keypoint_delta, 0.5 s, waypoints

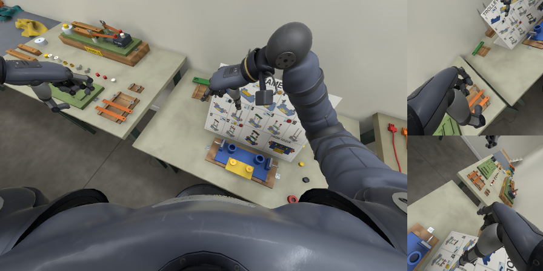R 54 350 296, 2 99 10, -96 -1 28, 72, tips 15 -12 123, 15 105 124, 6 43 74, -10 40 66, -22 39 59. L -350 311 266, 0 100 0, -64 0 -77, 31, tips 16 -15 107, 16 -78 107, 6 -44 74, -10 -40 66, -21 -39 60. Base. Head 0 63. Camera 613, 0 89 45, 100 0 0

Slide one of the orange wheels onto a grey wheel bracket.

R503500499494500502503500500t500500500i500501500m500500500r500500500l500500500 L502500501497500496503500503t500500500i500500500m500500500r500500500l500500500 B469504351
